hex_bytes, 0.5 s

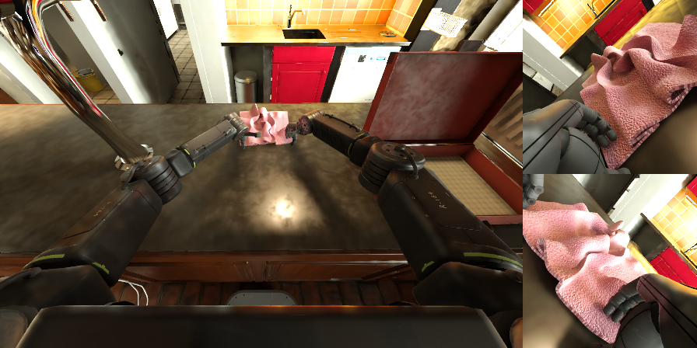R 130 524 604, -3 100 7, -31 -7 95, 34, tips 12 17 104, 17 63 105, 3 63 105, -10 63 102, -23 65 92. L -79 524 584, 0 100 7, 4 7 -100, 33, tips 13 -17 104, 18 -63 105, 3 -63 105, -11 -63 102, -24 -65 92. Base. Head 0 52. Camera 538, 0 79 62, 100 0 0

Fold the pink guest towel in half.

808805803800800800B8680C84880080A7A280B8027BC8078007C28007FF7CF800805805805800800800D4D8007AF80380082F8008008457FF8008418007FF831800800800800800800
